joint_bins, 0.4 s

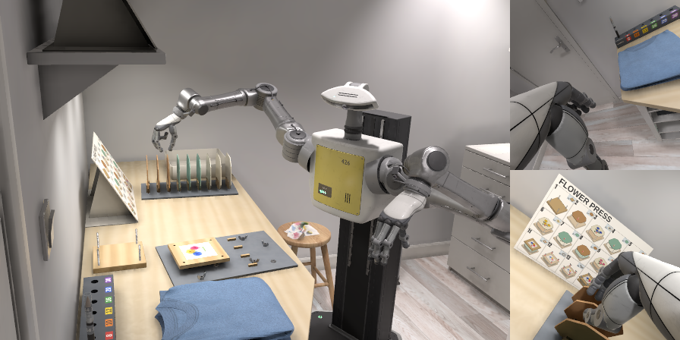R joints 79 133 -83 114 93 -52 31, 390 -710 217, 0 0 -100, 89 -45 0, 21, tips 15 32 134, 25 69 136, 7 69 135, -11 44 72. L joints 11 84 22 130 82 -91 40, 489 463 230, 0 0 -100, -100 0 0, 104, tips 9 10 133, 25 -112 135, 7 -113 135, -11 -113 131. Torso joints 575. Base. Camera 1482 1065 772, -64 -71 -30, -75 66 2

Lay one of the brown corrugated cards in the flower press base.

124 136 104 112 139 151 100 53 128 128 128 128 128 128 128 128 128 128 128 128 128 128 127 128 128 128 128 255 128 128 128 128 128 128 128 128 128 128 128 128 128 128 128 128
